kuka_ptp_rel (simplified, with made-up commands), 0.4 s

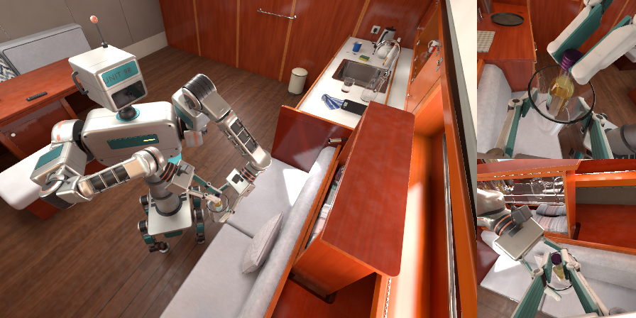R joints 101 -11 -70 76 -121 71 2, 497 318 157, 27 74 -61, 94 -34 0, 18. L joints 152 2 143 115 -81 -95 67, 501 315 52, 34 -73 -59, -91 -42 -1, 80. Torso joints 374. Camera 914 286 842, -63 17 -76, 23 97 3

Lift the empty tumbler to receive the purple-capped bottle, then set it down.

R: PTP_REL {A1 -1.81, A2 0.49, A3 -1.34, A4 1.73, A5 -1.42, A6 -1.38, A7 1.61}
R: GRIP(7.9)
L: GRIP(67.7)
